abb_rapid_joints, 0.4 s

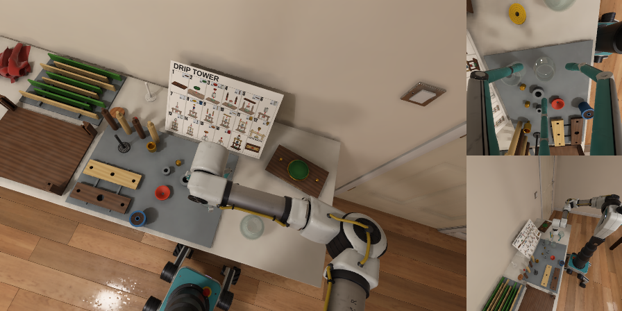R joints 71 13 -95 112 69 -89 -50, 419 107 136, 0 0 -100, -87 50 0, 104, tips 0 -58 199, 51 29 200, -51 29 200. Torso joints 447. Base. Camera 219 24 1001, 38 7 -92, 41 -91 10
MoveAbsJ [70.6,12.9,-94.5,111.6,68.8,-89.3,-50.4], vmax, fine, tool0;
g_MoveTo 103.6;
Set_thumb [0.0,-57.8,199.1];
Set_index [50.5,29.2,199.6];
Set_middle [-50.5,29.3,199.8];
Set_torso [447.1];
Set_base [0.0,0.0,0.0];

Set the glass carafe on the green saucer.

MoveAbsJ [68.1,12.6,-96.9,109.2,65.5,-86.8,-51.4], vmax, fine, tool0;
g_MoveTo 83.5;
Set_thumb [0.0,-48.9,200.0];
Set_index [42.6,24.3,199.6];
Set_middle [-43.1,25.5,199.8];
